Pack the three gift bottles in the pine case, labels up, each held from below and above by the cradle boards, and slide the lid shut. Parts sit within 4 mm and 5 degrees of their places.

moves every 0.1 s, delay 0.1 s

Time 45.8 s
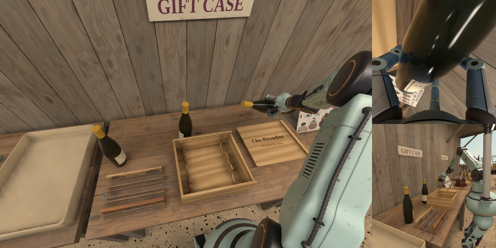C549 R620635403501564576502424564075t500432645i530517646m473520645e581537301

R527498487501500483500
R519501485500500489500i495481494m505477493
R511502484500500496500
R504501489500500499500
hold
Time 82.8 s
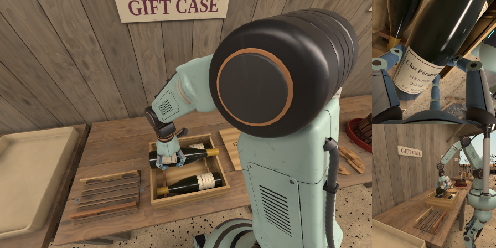C549 R480643316507599485522484404071t500431645i523521645m476519644e518519280

R500523500
R500528500
R500534500
R500536500
R500534500
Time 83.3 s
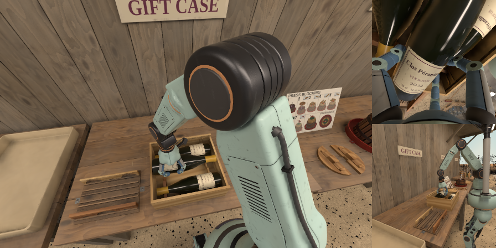C549 R480662316508599486523484404071t500431645i523521645m476519644e510529290

R501528500
R501521500
R500513500
R500510500501500500500t501527501i493484494m499488498
R500505500t500509502i498495499m500496500
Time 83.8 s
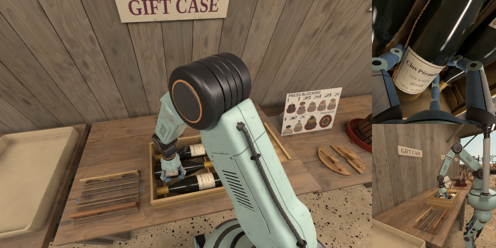C549 R480674316508599486523484404071t500431645i523521645m476519644e505535295

R500501501t500499500i501500500m499500500
R502500502498498498500t500496499i503501500m497500500
R503499504496495496500t500499500i501499500m498499500
R503498505495493496500t500498500i503499500m497499500
R504496505495492496500t500496500i509501501m493502501
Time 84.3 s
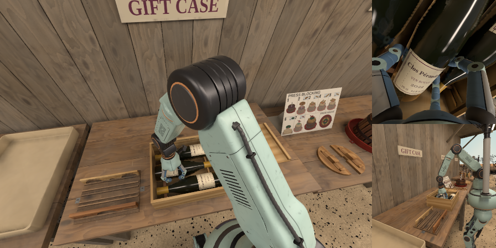C549 R481675317512598483527480406078t500428645i523526644m473522644e504537297

R504496506495492496500t500488500i533513501m469513501
R504497505496492496500t500488500i546513499m459518499
R503499503t500496501i546512495m471513499
R500499502499499499500t500496499i521503497m490505499
R500500501i499498501
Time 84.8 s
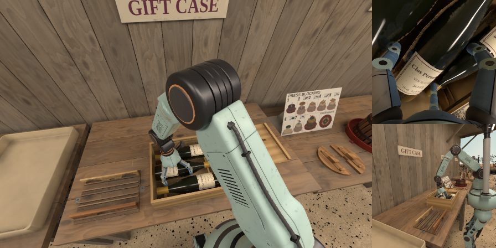C549 R483673319519596479537473411139t500422647i573541643m438535646e503540299

Ri490495503m499501500
Rt500493497
R501499501m499502500
R501491501t500491496
R502480500t500491496m499504500
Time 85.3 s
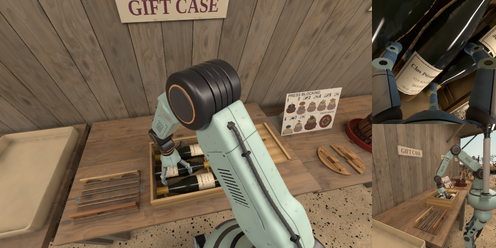C549 R483672318519596478537472411133t500422647i563536646m437536646e504539298

R504468498t500491496m500501500
R504460497t500492497
R503454497500500500500t500498499m501499500
R500454496500500500500t500513503i494497500m505496500
R486463490502502501500t500520503i488494500m511493500
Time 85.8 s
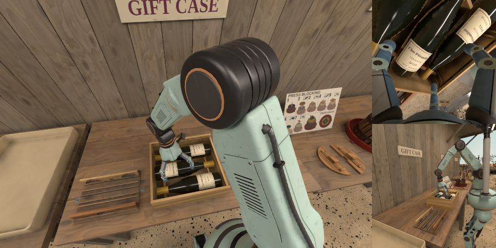C549 R484653317519596479537473411137t500415644i563536646m438536646e510528290

R470477482504505503500t500518502i489494500m511494500
R460492477504505503500t500511500i489493500m511494500
R457501475504504503500t500506500i489493500m511494500
R456507474504504503500t500505500i489493500m511494500
R456509474504504503500t500507500i489494500m511494500
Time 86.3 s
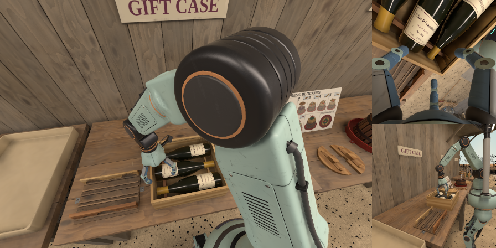C549 R464646305512598486531482407093t500438647i544525646m456526646e507523278

R457511475504504503500t500510500i489494500m510494500
R457513475503504504500t500511500i490494500m510494500
R458514475503504504500t500510500i490494500m510494500
R458515475504503504500t500510500i490494500m510494500
R458517476504503503500t500512500i492495500m509495500
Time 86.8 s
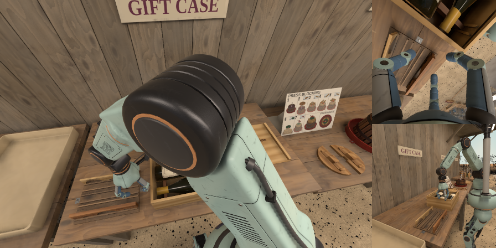C549 R443652293507599491525490404063t500452647i530517646m469518647e496528274

R459519476503504503500t500512500i496498500m504497500
R460522477504504504500t500512500i497499500m503498500
R465524479504504504500t500512500
R475523485503503503500t500505498i491495497m509495497
R486519492503503503500t500504500i500499500m501500500
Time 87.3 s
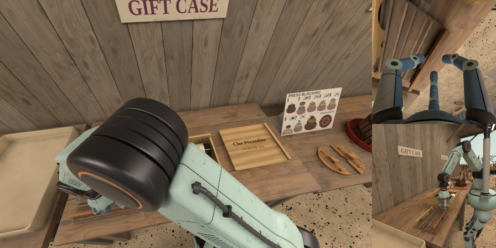C549 R422664280502600498519498402040t500470647i523514646m476514646e482538268

R495510497t500507498i493496497m508495497
Rt500515495i486492493m515491493
R500500500t500500501i503502502m497502502
Rm491505504
Rm489507504
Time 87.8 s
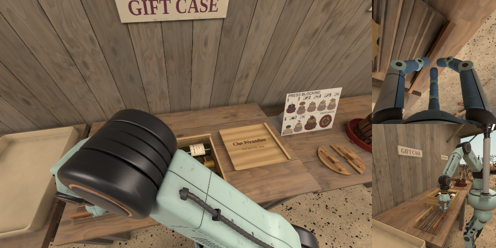C549 R420668279500600500517500401022t500478645i516509644m485509644e478541267

Ri505503501m495503501
R500503499
R501510498500499500500
R501516498
R501518499
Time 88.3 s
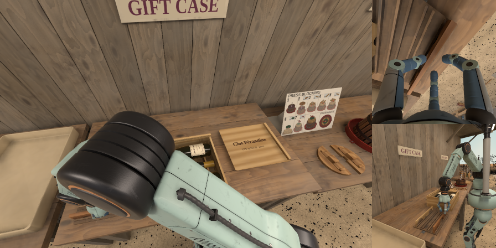C549 R420671279499600500518500402038t500473647i523514646m477514647e477542267

R500517499t500506500i496498500m504497500
R500515500
R500511500t500506500i496498500m505497500
Rt500506500i496498500m505498500
Rt500506500i496498500m505498500
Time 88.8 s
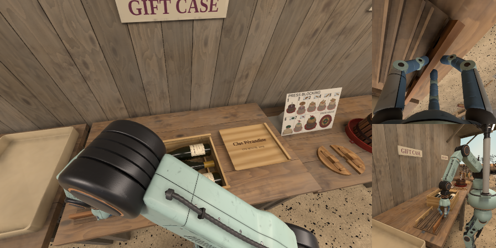C549 R420678278500600500518500402027t500480647i520512646m481511647e474547268

Rt500506500i496497500m505497500
Rt500501500i496497500m505497500
Rt500500499i496497500m505496499
Ri495497500m506496499
Ri495497499m506496499
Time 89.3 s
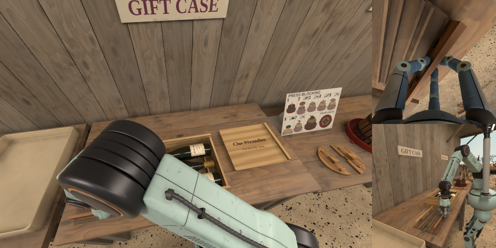C549 R420678278499600500518500402018t500482647i515509647m487508647e474547268

Ri495497499m505496499
Ri495496499m503497499
Rm500499499
Ri495497500
Ri495496499
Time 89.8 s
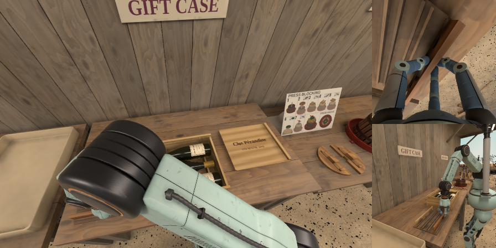C549 R420678278500600500518500402013t500480648i510506647m490507647e474547268

R500494500i495496499
R500483500t500507497i493494495m506495496
R500473501500502500500t500517492i482488486m518488488
R499468504500507500500t500526486i474483476m527483479
R498467509500512500500t500528484i473482476m526484478
